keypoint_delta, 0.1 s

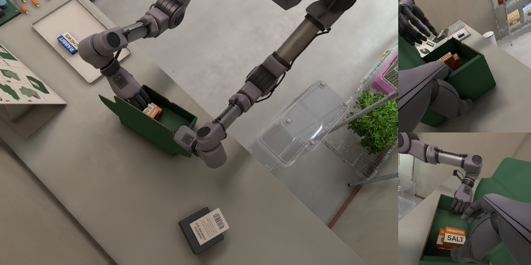R -79 971 434, 28 96 1, 62 -18 -76, 57, tips 15 11 124, 24 83 126, 5 83 125, -14 83 122, -36 84 110. L 92 1094 323, -1 99 16, 79 11 -60, 3, tips 17 -39 122, 21 -58 125, 5 -56 124, -12 -55 121, -30 -57 109. Base. Camera 1961, 13 95 30, 99 -13 0

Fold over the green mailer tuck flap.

R464489520541491509514487482t500500500i500500500m500500500r500500500l500500500 L502505501497499503504500498t503477489i499512496m500510495r501504498l499500500 B500500500
